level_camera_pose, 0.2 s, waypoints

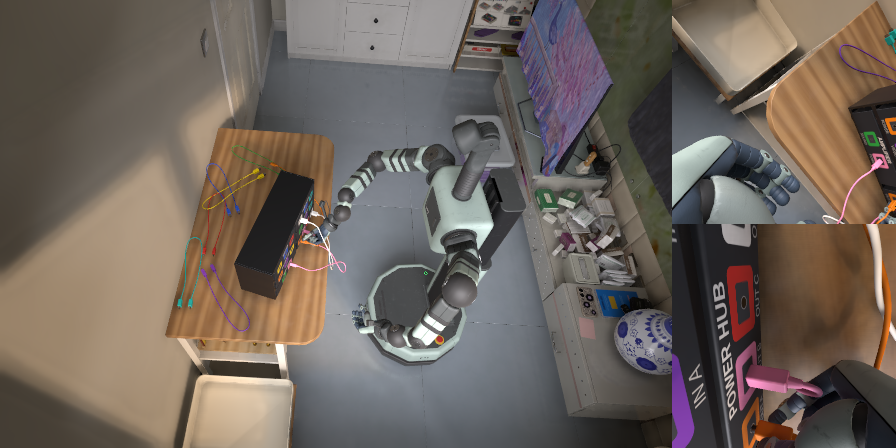R -43 1612 975, -90 14 -41, 14 99 1, 2, tips 10 29 104, 13 51 105, 6 37 57, -8 35 50. L 155 1440 598, -34 19 92, 40 -86 33, 24, tips 12 -21 104, 18 -58 106, 3 -57 105, -10 -58 102. Base. Camera 1658, 5 83 55, 100 -5 0
R489903494410514459514599501002t500500500i500500500m500500500r500500500 L539860400466519592540414533024t500500500i500500500m500500500r500500500 B500500500

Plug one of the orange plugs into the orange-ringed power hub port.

R489903494410513459514599501014t504491500i499507500m500500505r500499504
